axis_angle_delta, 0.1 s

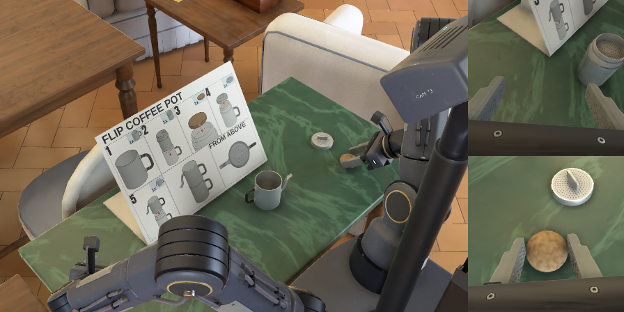R 333 -369 30, 70 18 -69, 25 -97 0, 48. L 421 329 138, 47 -63 -62, -80 -59 0, 94. Camera -210 614 1121, 50 -49 -71, -70 -72 1

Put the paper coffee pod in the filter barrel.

right position: -0.3 1.7 2.4; rotation: 0.00 0.02 1.00 2.5; gripper: 4.5
left position: 0.0 0.0 0.0
